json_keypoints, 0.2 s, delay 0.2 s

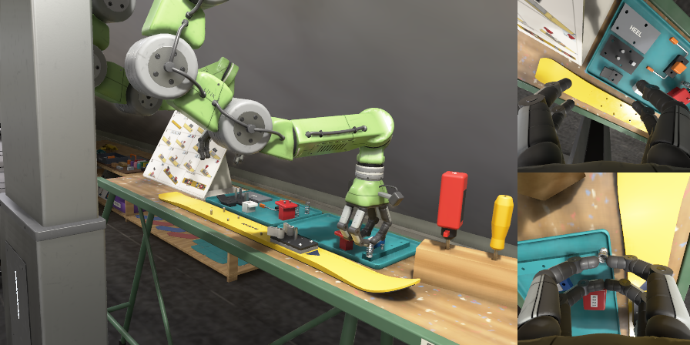R 452 -300 901, 0 0 -100, -99 12 0, 8, tips 18 -13 131, 18 11 131, -18 7 130, -18 -7 130. L 469 251 1010, 0 0 -100, 49 -87 0, 94, tips 18 55 147, 18 -55 147, -18 -55 147, -18 55 147. Base. Camera -359 -856 1249, 65 73 -20, 75 -66 4
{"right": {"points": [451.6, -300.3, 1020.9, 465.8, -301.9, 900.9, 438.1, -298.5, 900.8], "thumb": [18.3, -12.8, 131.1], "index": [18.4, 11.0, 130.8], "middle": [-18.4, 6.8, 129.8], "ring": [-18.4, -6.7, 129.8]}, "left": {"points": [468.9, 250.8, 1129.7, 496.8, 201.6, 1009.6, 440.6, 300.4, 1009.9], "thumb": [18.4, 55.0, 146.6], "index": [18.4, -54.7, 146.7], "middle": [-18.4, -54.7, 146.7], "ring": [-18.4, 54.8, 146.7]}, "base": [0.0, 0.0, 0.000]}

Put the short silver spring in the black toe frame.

{"right": {"points": [420.0, -243.0, 1048.6, 429.5, -241.6, 928.6, 409.6, -243.3, 928.6], "thumb": [18.3, -10.5, 129.8], "index": [18.4, 7.6, 129.4], "middle": [-18.4, 5.8, 129.1], "ring": [-18.4, -5.7, 129.1]}, "left": {"points": [468.8, 250.8, 1129.8, 496.9, 201.4, 1009.6, 440.4, 300.7, 1009.9], "thumb": [18.4, 55.0, 146.2], "index": [18.4, -55.4, 146.7], "middle": [-18.4, -55.4, 146.7], "ring": [-18.4, 55.1, 146.7]}, "base": [0.1, 0.2, 0.000]}
